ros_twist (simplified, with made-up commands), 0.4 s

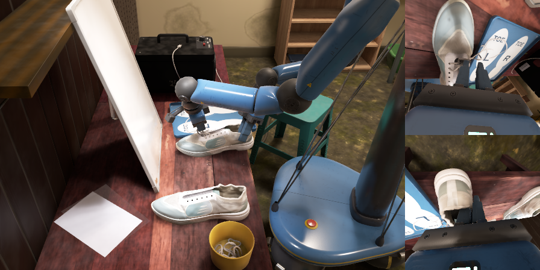R 384 72 57, 24 38 -89, -58 79 18, 9. L 535 85 89, -5 -46 -89, 53 -76 36, 19. Base. Camera 239 1090 825, 22 -77 -60, -96 -28 1

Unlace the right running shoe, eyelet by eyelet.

right_twist: {linear: {x: 0.000, y: 0.000, z: 0.000}, angular: {x: 0.00, y: 0.00, z: 0.00}}
right_gripper: {position: 0.000}
left_twist: {linear: {x: -0.049, y: 0.007, z: 0.055}, angular: {x: 0.00, y: 0.00, z: 0.00}}
left_gripper: {position: 0.019}
cmd_vel: {linear: {x: 0.000, y: 0.000}, angular: {z: 0.000}}
